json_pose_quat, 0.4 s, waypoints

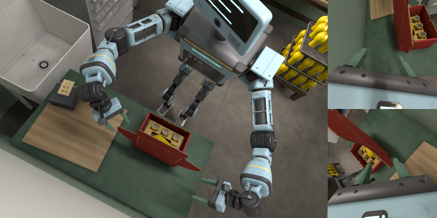R 650 -137 297, 0 55 -84, 87 -42 -28, 62. L 666 304 245, 19 -72 -67, -93 8 -35, 84. Base. Camera 832 46 1137, -39 -8 -92, -55 82 17
{"right": {"position": [0.650, -0.137, 0.297], "rotation": [0.248, -0.830, -0.479, -0.142], "gripper": 0.062}, "left": {"position": [0.666, 0.304, 0.245], "rotation": [0.165, 0.567, -0.715, 0.374], "gripper": 0.084}, "base": [0.000, 0.000, 0.000]}

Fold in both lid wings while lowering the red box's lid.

{"right": {"position": [0.649, -0.137, 0.297], "rotation": [0.247, -0.829, -0.480, -0.145]}, "left": {"position": [0.674, 0.266, 0.240], "rotation": [0.171, 0.538, -0.729, 0.387]}}
